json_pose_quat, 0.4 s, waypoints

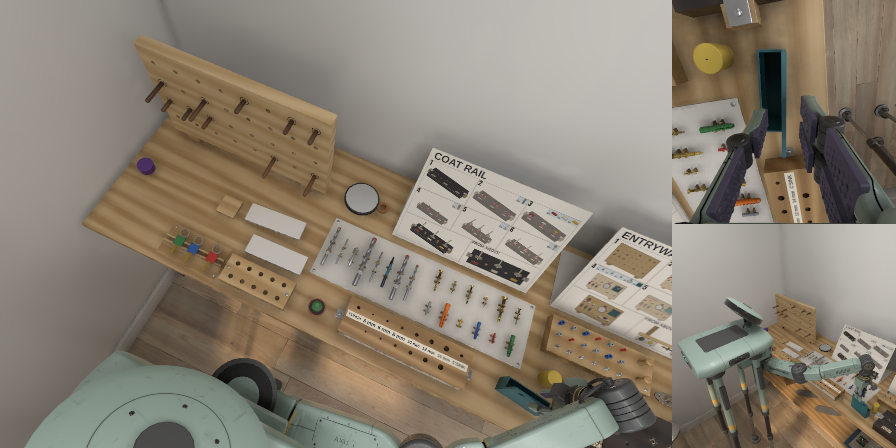R 497 -606 142, 0 0 -100, -99 15 0, 30. Base. Camera 278 -110 1100, 39 11 -92, 43 -90 7
{"arm": {"position": [0.497, -0.606, 0.142], "rotation": [0.000, -0.652, 0.758, 0.000], "gripper": 0.030}, "base": [0.000, 0.000, 0.000]}

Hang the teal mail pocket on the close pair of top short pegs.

{"arm": {"position": [0.497, -0.606, 0.114], "rotation": [0.001, -0.652, 0.758, -0.001]}}
